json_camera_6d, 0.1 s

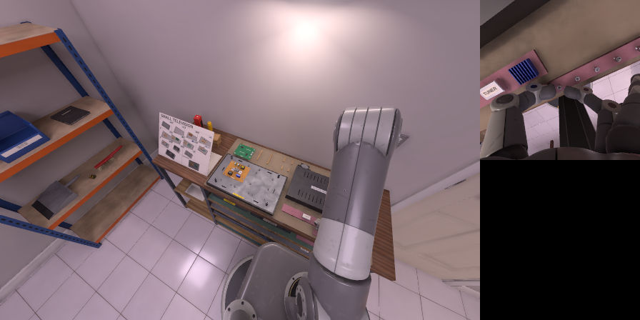R 424 383 798, 5 62 78, 54 64 -55, 12, tips 0 -19 158, 30 124 157, 0 17 160, -30 125 157. Base. Head 28 52. Camera 1741, 0 -62 -79
{"arm": {"position": [0.424, 0.383, 0.798], "rotation": [0.843, -0.445, 0.303, 0.536, 0.644, -0.546], "gripper": 0.012, "thumb": [0.000, -0.019, 0.158], "index": [0.030, 0.124, 0.157], "middle": [0.000, 0.017, 0.160], "ring": [-0.030, 0.125, 0.157]}, "base": [0.000, 0.000, 0.000], "head": [0.488, 0.907]}

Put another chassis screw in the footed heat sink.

{"arm": {"position": [0.424, 0.384, 0.798], "rotation": [0.843, -0.445, 0.302, 0.535, 0.644, -0.546], "gripper": 0.012, "thumb": [0.000, -0.019, 0.158], "index": [0.030, 0.124, 0.157], "middle": [0.000, 0.017, 0.160], "ring": [-0.030, 0.125, 0.157]}, "base": [0.000, 0.000, 0.000], "head": [0.485, 0.907]}
